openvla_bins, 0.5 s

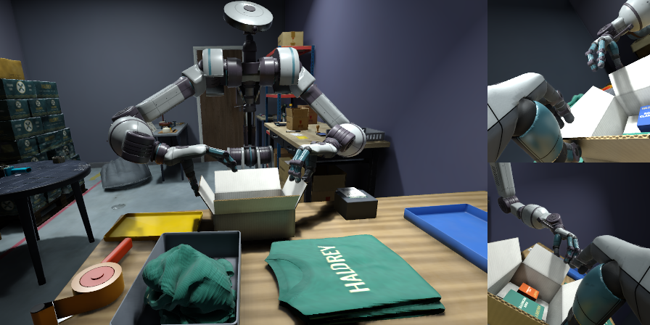R -94 53 860, 58 77 27, 81 -58 -7, 119, tips 21 -14 152, 30 129 154, 6 130 155. L 186 57 891, -41 89 -18, 60 41 68, 37, tips 21 -29 153, 30 -86 155, 6 -86 154. Base. Camera 473, -3 -97 -26

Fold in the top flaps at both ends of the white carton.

162 118 130 127 127 132 255 128 128 128 128 128 128 128 128 128 68 141 126 128 128 128 77 128 128 128 128 128 128 128 128 128 128 128 128
